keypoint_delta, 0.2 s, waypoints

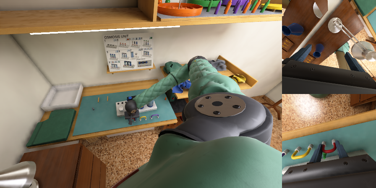R -69 797 457, -2 100 8, -98 0 -18, 43. L -642 327 -114, 0 100 0, 73 0 68, 110. Base. Head -43 46. Camera 840, 0 73 69, 100 0 0

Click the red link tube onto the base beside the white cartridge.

R510400510490500499510500501 L500500500 B500500500 E501500
